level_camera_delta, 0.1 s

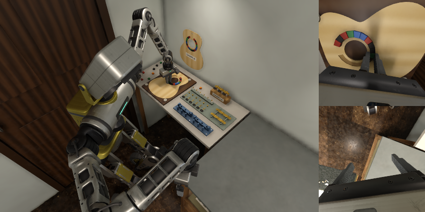R 37 729 265, 0 100 0, 31 0 95, 110. L -7 931 1020, -1 100 0, -86 -1 -51, 13. Base. Camera 950, -6 76 65, 100 8 0

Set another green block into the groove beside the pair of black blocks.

R500500500 L500500500499500501515 B500500500
